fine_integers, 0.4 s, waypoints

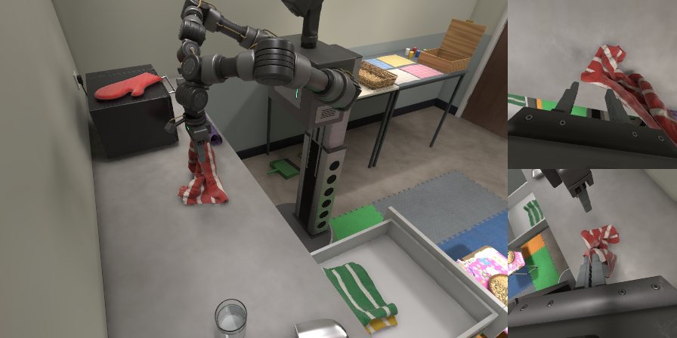R 528 13 1210, 12 56 -82, 94 -32 -8, 2. L 580 191 1142, 0 0 -100, 0 -100 0, 50. Camera 767 1015 1739, -33 -70 -63, -90 43 0
52840,1338,120960,-21804,-15223,-6090,190,58006,19100,114200,-31388,27,17,4958

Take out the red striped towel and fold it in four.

52843,1194,121875,-21732,-15851,-5943,0,57817,19858,114703,-31383,-523,23,4958
